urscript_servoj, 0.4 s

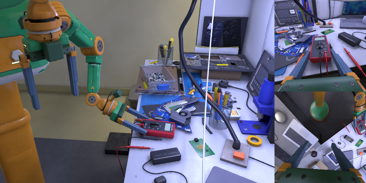R joints 112 -5 -86 73 -69 97 -100, 325 54 334, 0 0 -100, 0 100 0, 80. L joints -33 48 -39 84 -67 -66 -33, 223 415 26, 71 57 -41, 63 -78 0, 72. Torso joints 847. Camera 817 -117 614, -68 56 -48, 64 77 0
servoj([1.9501, -0.0882, -1.5096, 1.2771, -1.2128, 1.7014, -1.7420]) # right
rq_move(0) # right
servoj([-0.5791, 0.8393, -0.6849, 1.4724, -1.1640, -1.1494, -0.5689]) # left
rq_move(27) # left
set_torso([0.847])

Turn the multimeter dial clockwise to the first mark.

servoj([1.8258, -0.0225, -1.5041, 1.4882, -1.2761, 1.4760, -1.6380]) # right
rq_move(140) # right
servoj([-0.7168, 0.9698, -0.6377, 1.7492, -1.0855, -1.2680, -0.7067]) # left
rq_move(59) # left
